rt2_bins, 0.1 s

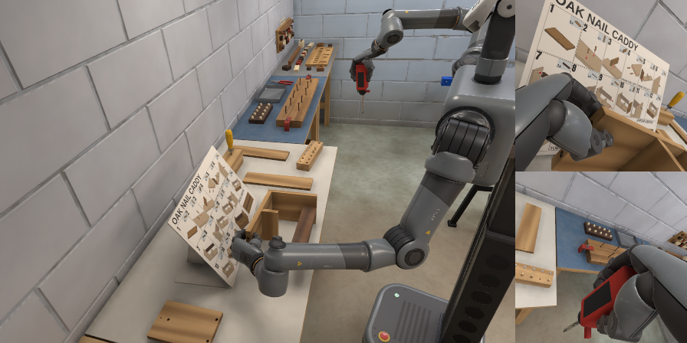R 471 -333 372, 0 -1 -100, 94 -34 0, 33, tips 1 23 121, 26 69 124, 6 76 126, -15 75 122. L 555 443 138, 33 -87 -37, -94 -32 -8, 9, tips 16 -33 123, 25 -59 125, 6 -59 124, -14 -58 122. Base. Camera 92 1047 892, 46 -68 -57, -85 -51 -8

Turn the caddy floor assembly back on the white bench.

0 128 128 128 128 128 128 206 128 128 128 128 128 128 128 128 128 128 128 128 130 120 140 140 131 129 255 128 128 128 128 128 128 128 128 128 128 129 127 128 128 128
